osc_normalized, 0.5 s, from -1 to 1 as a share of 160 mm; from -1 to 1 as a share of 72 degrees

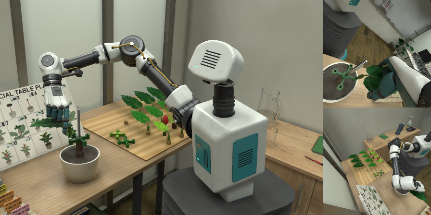R 472 -363 247, 12 7 -99, -8 100 6, 55, tips 14 -1 124, 16 93 126, 6 44 65, -10 42 57, -22 42 52. Base. Camera 684 782 823, -43 -81 -40, -89 45 6

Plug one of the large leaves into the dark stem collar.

[0.002, 0.007, -0.042, 0.003, -0.014, -0.014, 0.16, 0.007, 0.001, 0.002, -0.007, 0.007, 0.001, 0.000, 0.000, 0.000, 0.000, 0.000, 0.000, 0.000, 0.000, 0.000, 0.000, 0.000, 0.000]
